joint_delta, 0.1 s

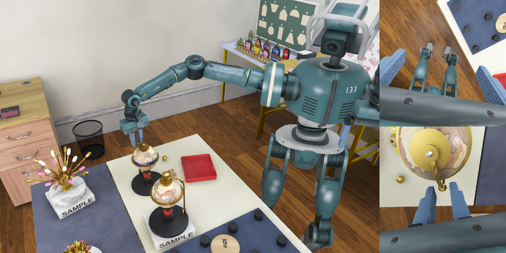R joints -6 101 -19 56 -67 76 -94, 292 -731 983, -1 0 -100, 83 -56 0, 22. L joints 133 10 -111 66 -47 98 -129, 479 44 1256, 0 0 -100, 0 -100 0, 110. Torso joints 430. Base. Camera 1189 -229 1723, -80 -24 -55, -28 96 -1

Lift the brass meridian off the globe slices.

R495492503500496492499500 L500500500500500500500500 B500500500
